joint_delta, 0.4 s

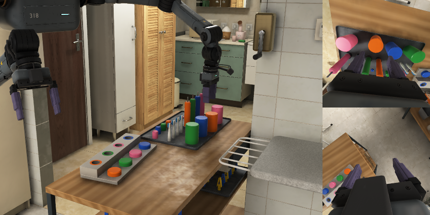R joints 7 11 -3 120 17 -101 -2, 507 -302 294, 44 -10 -89, -15 -99 3, 94. L joints 82 66 -114 72 -59 6 -66, 447 563 157, 0 0 -100, 27 -96 0, 65. Torso joints 756. Camera 1459 -793 619, -67 69 -29, 72 70 1

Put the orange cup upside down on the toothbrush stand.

R500499500500500500499500 L433441496401561534486500
